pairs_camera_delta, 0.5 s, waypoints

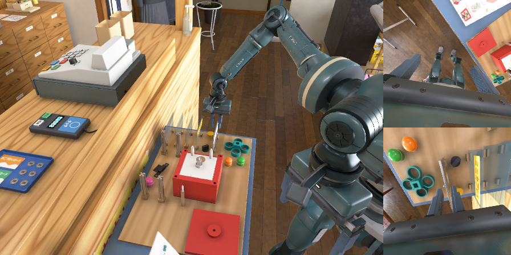R 105 -11 1252, 0 80 60, -98 -13 17, 18. L 202 161 495, -1 79 61, -42 -55 72, 110. Base. Camera 876, 1 -79 -61

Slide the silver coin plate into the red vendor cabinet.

R: position x=-1 y=+15 z=+13 rotation rx=+0.0 ry=-0.4 rz=+0.4 grip=-18 | L: position x=+0 y=+0 z=+0 | base forward=+0 left=+0 turn_left=+0.0
